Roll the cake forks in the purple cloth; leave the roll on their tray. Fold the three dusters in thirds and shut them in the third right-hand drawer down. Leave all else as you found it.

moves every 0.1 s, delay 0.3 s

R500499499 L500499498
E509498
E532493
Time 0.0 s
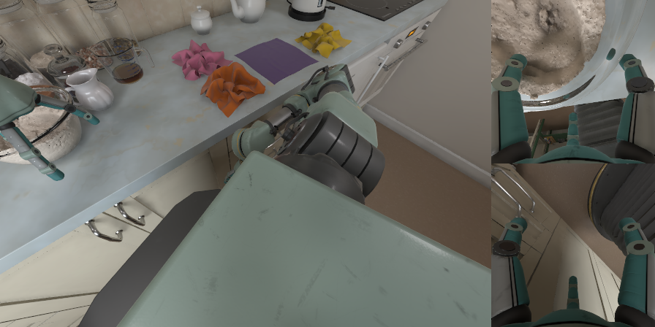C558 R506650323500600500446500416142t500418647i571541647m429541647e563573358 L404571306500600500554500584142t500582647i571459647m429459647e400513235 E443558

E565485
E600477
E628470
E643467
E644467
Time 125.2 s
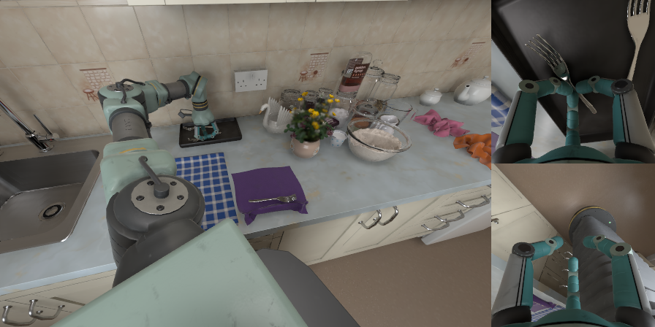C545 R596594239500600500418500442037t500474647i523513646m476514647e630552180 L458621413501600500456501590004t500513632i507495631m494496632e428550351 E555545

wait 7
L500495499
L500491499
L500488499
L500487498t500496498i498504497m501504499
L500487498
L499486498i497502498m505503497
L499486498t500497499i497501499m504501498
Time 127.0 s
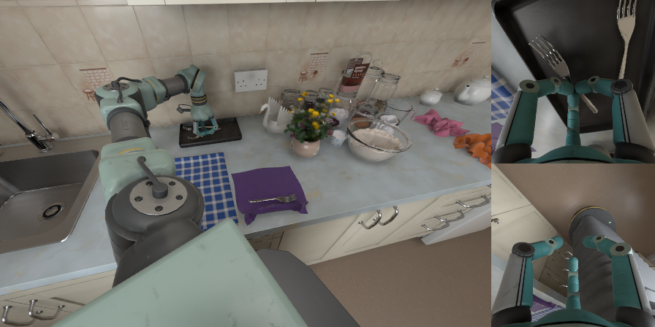C545 R596594239500600500418500442037t500474647i523513646m476514647e630552180 L458615413501600499456501590002t500512632i507496631m494497632e427549350 E555545

hold
L502495496501504500500
L505491493501508501500
L510486489501513501500
L513483487500516501500
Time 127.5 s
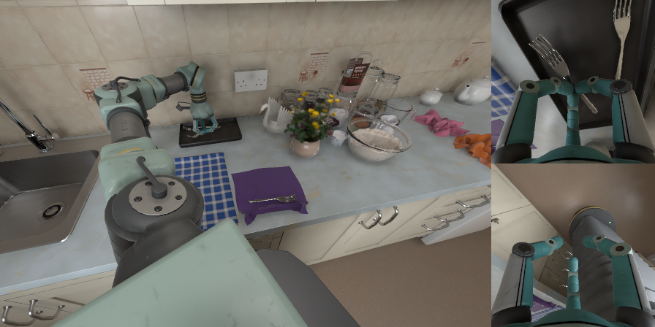C545 R596594239500600500418500442037t500474647i523513646m476514647e630552180 L458614413501600499456501590002t500512632i507496632m494497632e427549350 E555545

L514484485500519500500
L514487484500520500500
L513492483500520500500
L513496483500519500500
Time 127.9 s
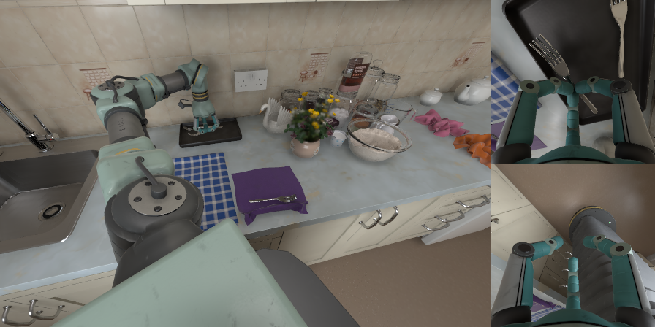C545 R596594239500600500418500442037t500474647i523513646m476514647e630552180 L462610410500600500471500596002t500512632i507496632m494497632e425548349 E555545

L513497482500519500500
L514498482500520500500
L514498482500520499500
L513498483500520499500
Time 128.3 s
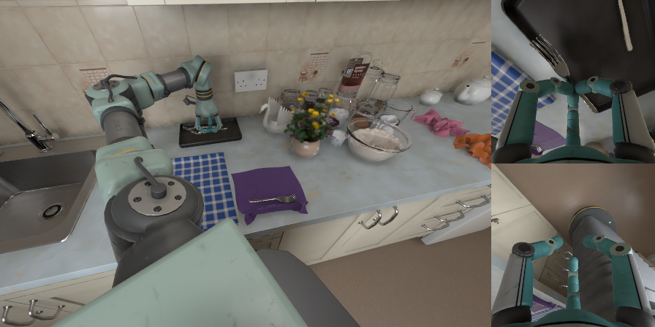C545 R596594239500600500418500442037t500474647i523513646m476514647e630552180 L467607404500600500497500600002t500512632i507496632m494497632e424547348 E555545

L513498483500519500500
L513497483500520500500
L513498482500520500500
L513497483500520500500
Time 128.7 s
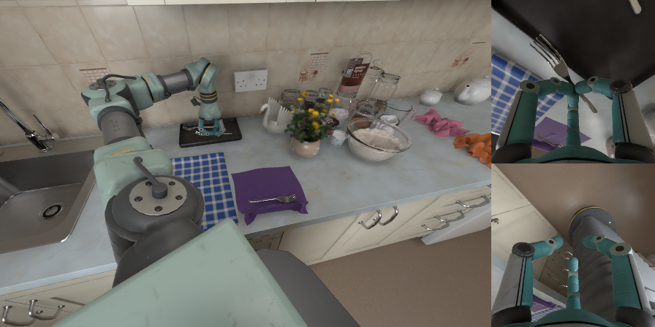C545 R596594239500600500418500442037t500474647i523513646m476514647e630552180 L472607399500600501521499598002t500512632i507496632m494497632e423547347 E555545

L513498483500519500500
L513498483500519500500
L513498482500519500500
L513498482500520500500
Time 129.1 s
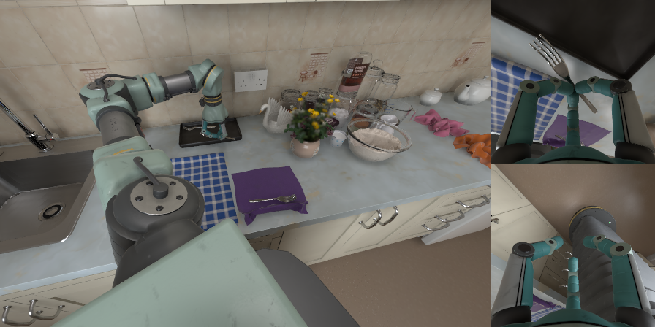C545 R596594239500600500418500442037t500474647i523513646m476514647e630552180 L476607394500600501541500591002t500512632i507496632m494497632e423547347 E555545

L513497482500520500500
L513498483500520499500
L513498483500519499500
L513498483500519500500
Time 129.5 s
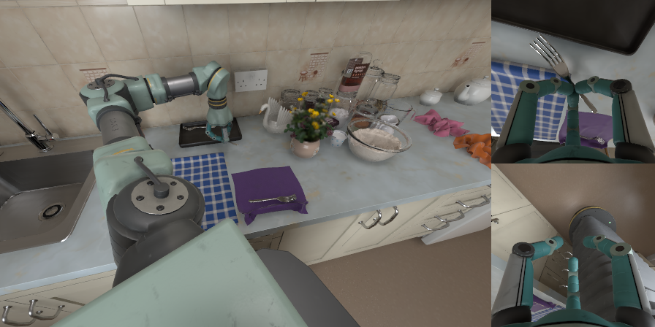C545 R596594239500600500418500442037t500474647i523513646m476514647e630552180 L481607387500600500564500577002t500512632i507496632m494497632e423547347 E555545

L512498482500520500500
L512498482500520500500
L511499482500520500500
L512499482500519500500
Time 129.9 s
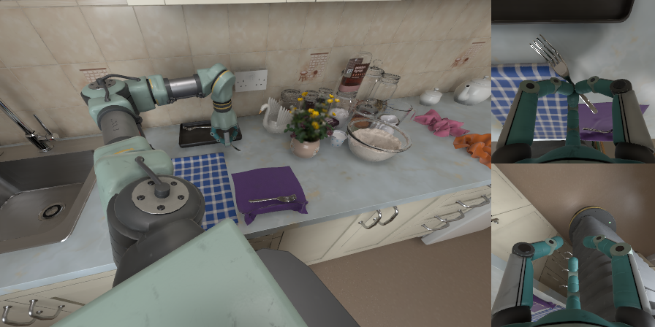C545 R596594239500600500418500442037t500474647i523513646m476514647e630552180 L486607382500600500580500560002t500512632i507496632m494497632e424547348 E555545

L511499482500519500500
L512499482500520500500
L511499482500520500500
L512499482500520500500
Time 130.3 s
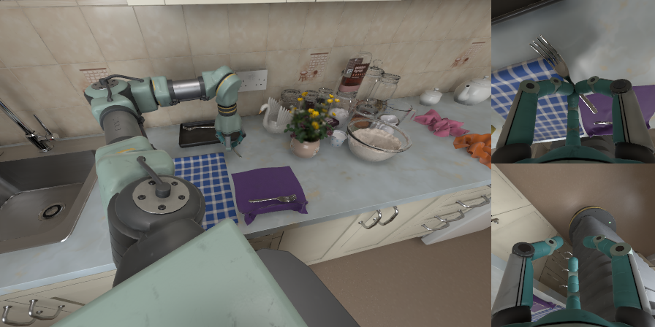C545 R596594239500600500418500442037t500474647i523513646m476514647e630552180 L489607377500600500591500542002t500512632i507496632m494497632e425547349 E555545

L511499483500519500500
L511499482500519500500
L511499482500519500500
L512499482500520500500
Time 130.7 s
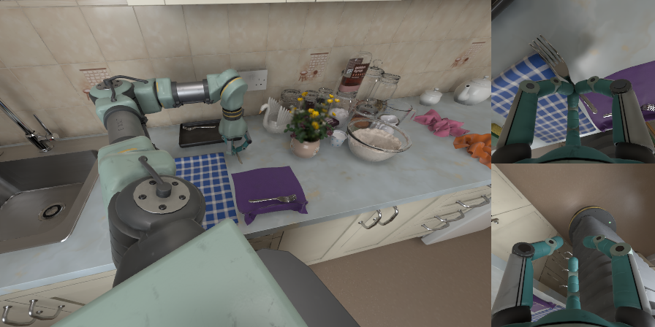C545 R596595239500600500418500442037t500474647i523513646m476514647e630552180 L494607371500600500598500519002t500512632i507496632m494497632e426548350 E555545

L512499483500520499500
L511499483500520499500
L511499482500520500500
L511499482500520500500
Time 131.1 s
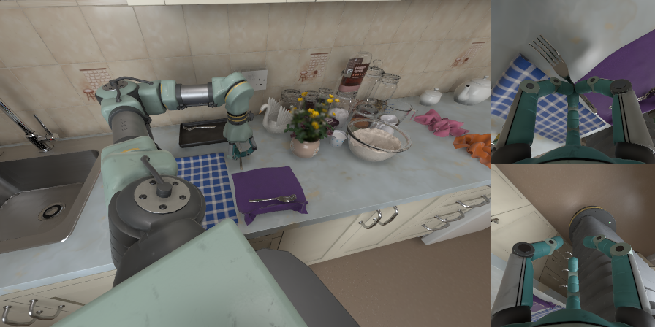C545 R596594239500600500418500442037t500474647i523513646m476514647e630552180 L498607366500600500600500496002t500512632i507496632m494497632e429549352 E555545

L512499482500519500500
L512499482500519500500
L512499482500519500500
L511499482500520500500
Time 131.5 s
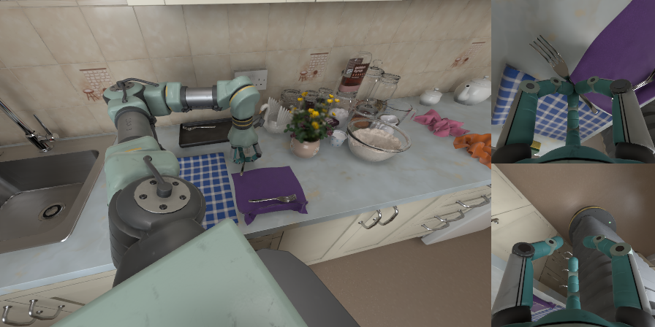C545 R596594239500600500418500442037t500474647i523513646m476514647e630552180 L502607360501600500596500472002t500512632i507496632m494497632e432550353 E555545

L511499483500520500500e514502507
L510500483500520500500e513501507
L510500484500520500500
L510501484500519500500
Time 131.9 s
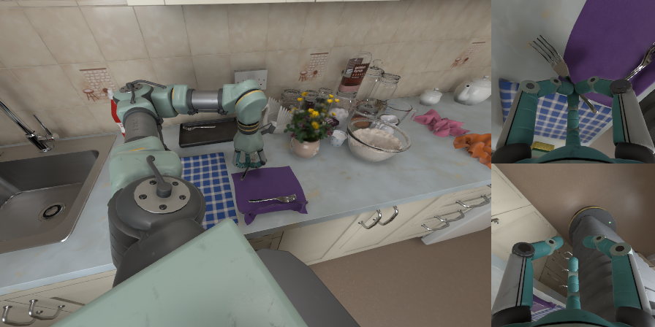C545 R596595239500600500418500442037t500474647i523513646m476514647e630552180 L506608354501600500587500450002t500512632i507496632m494497632e436552355 E555545

L510500484500519500500
L510500484500519500500
L509501484500520500500
L510501484500520500500
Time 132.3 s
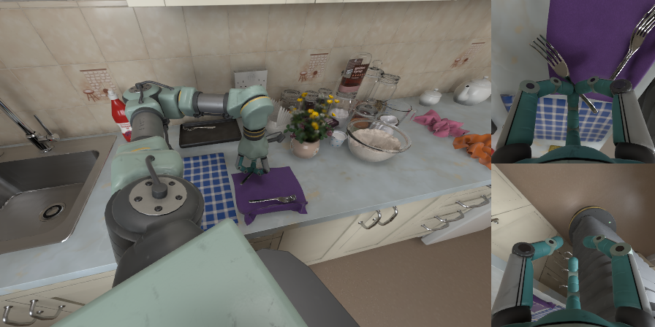C545 R596595239500600500418500442037t500474647i523513646m476514647e630552180 L510609348500600500571500429002t500512632i507496632m494497632e440553357 E555545

L510501484500520500500
L510501484500520500500
L509501484500520500500
L509501485500519500500
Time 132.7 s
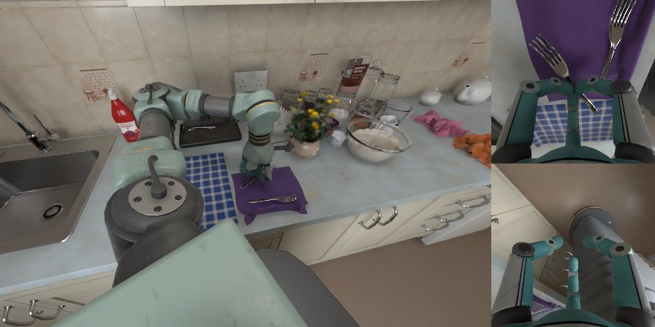C545 R596595239500600500418500442037t500474647i523513646m476514647e630552180 L513609344500600500554500416002t500512632i507496632m494497632e445555359 E555545

L509501485500519500500
L510501484500519500500
L510501484500520500500
L510501484500519499500
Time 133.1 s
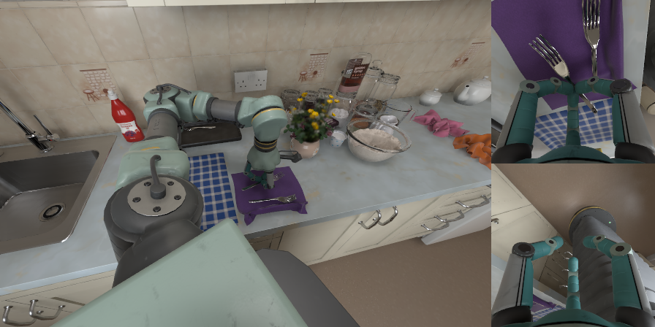C545 R596595239500600500418500442037t500474647i523513646m476514647e630552180 L517610338500600500530500405002t500512632i507496632m494497632e451556361 E555545

L511506485500516499500
L512512485500512500500
L509517489500508500500
L504518494
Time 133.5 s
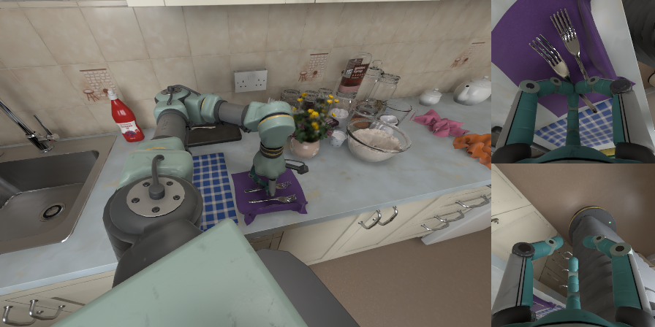C545 R596595239500600500418500442037t500474647i523513646m476514647e629552180 L520611334500600500510500400002t500512632i507496632m494497632e457557362 E555545

L500512498
L499506499
hold
hold
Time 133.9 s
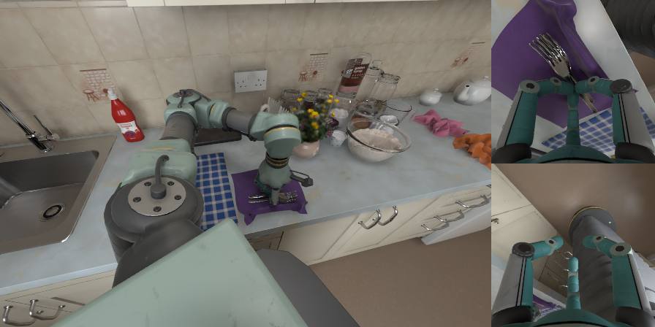C545 R596595239500600500418500442037t500474647i523513646m476514647e629552180 L523617331500600500500500400002t500512632i507496632m494497632e460561362 E555545

hold
L500499499
L499500499
L499501499
hold
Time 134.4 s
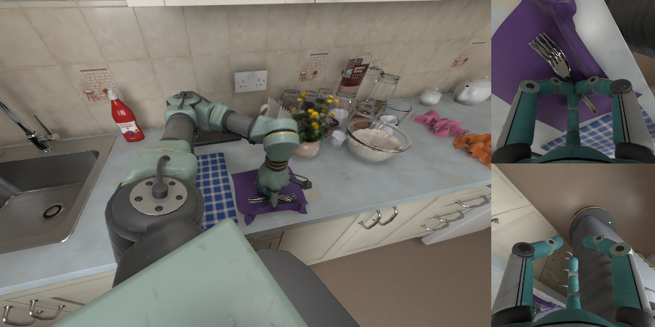C545 R596595239500600500418500442037t500474647i523513646m476514647e629552180 L523618331500600500501500400002t500512632i507496632m494497632e460561362 E555545

hold
hold
Lt500497499i497502498
Lt500500499i500500499m500500499
